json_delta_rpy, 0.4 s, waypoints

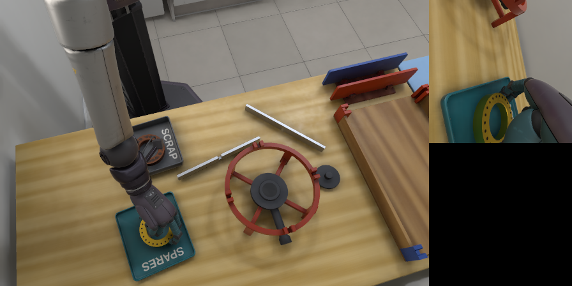R 598 -273 22, 17 -39 -90, 94 34 2, 82, tips 15 0 125, 24 96 125, 6 97 125, -10 40 60, -21 40 55. Camera 783 -243 807, -33 25 -91, 61 79 0

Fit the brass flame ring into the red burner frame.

{"arm": {"position": {"x": 0.6, "y": 0.0, "z": 22.3}, "rotation": {"roll": -0.1, "pitch": -0.2, "yaw": 0.1}, "grip": 0.70, "thumb": {"thumb_x": 0.9, "thumb_y": 35.1, "thumb_z": -2.2}, "index": {"index_x": -1.8, "index_y": -16.9, "index_z": 1.0}, "middle": {"middle_x": -0.2, "middle_y": -17.6, "middle_z": -1.1}, "ring": {"ring_x": 0.0, "ring_y": 0.5, "ring_z": -2.7}, "little": {"little_x": -0.1, "little_y": -0.3, "little_z": -1.7}}}
